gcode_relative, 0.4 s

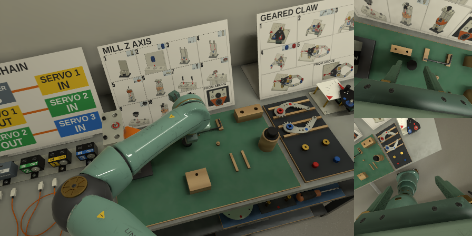R 423 -199 426, 0 0 -100, 0 -100 0, 110. L 538 314 81, 32 7 -94, 21 -98 0, 56. Base. Camera 137 304 737, 58 5 -82, -2 -100 -7

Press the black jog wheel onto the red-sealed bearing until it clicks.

T2 G91 G1 X-0.9 Y0.7 Z-33.8 A0.0 B-0.7 C-0.5 S56.2
